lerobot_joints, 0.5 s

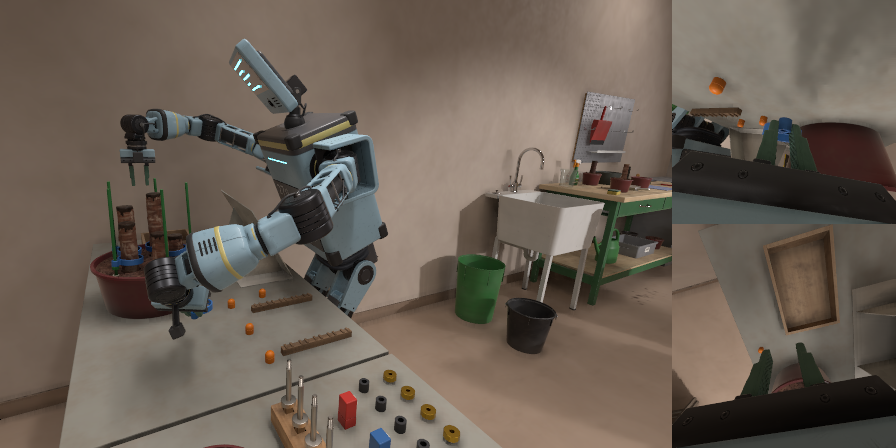R joints 138 50 -114 82 -73 89 -61, 552 -364 1071, 0 0 -100, -100 1 0, 34. L joints 97 51 -100 69 -46 79 -113, 484 294 845, -33 -62 -71, 88 -47 1, 16. Torso joints 445. Base. Camera 607 1177 1301, -49 -83 -25, -87 50 4
{"right_j1.pos": 138.2, "right_j2.pos": 49.6, "right_j3.pos": -113.5, "right_j4.pos": 81.9, "right_j5.pos": -73.0, "right_j6.pos": 89.5, "right_j7.pos": -60.6, "right_grip.pos": 31, "left_j1.pos": 97.4, "left_j2.pos": 50.5, "left_j3.pos": -100.3, "left_j4.pos": 69.1, "left_j5.pos": -45.9, "left_j6.pos": 79.0, "left_j7.pos": -112.9, "left_grip.pos": 15, "t1.pos": 444.7, "forward.pos": 0.0, "left.pos": 0.0, "turn_left.pos": 0.0}

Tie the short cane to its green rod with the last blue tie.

{"right_j1.pos": 138.2, "right_j2.pos": 49.5, "right_j3.pos": -113.5, "right_j4.pos": 81.9, "right_j5.pos": -73.0, "right_j6.pos": 89.5, "right_j7.pos": -60.6, "right_grip.pos": 31, "left_j1.pos": 107.9, "left_j2.pos": 61.9, "left_j3.pos": -101.0, "left_j4.pos": 97.8, "left_j5.pos": -47.0, "left_j6.pos": 65.3, "left_j7.pos": -86.0, "left_grip.pos": 0, "t1.pos": 444.8, "forward.pos": -0.1, "left.pos": 0.0, "turn_left.pos": 0.0}
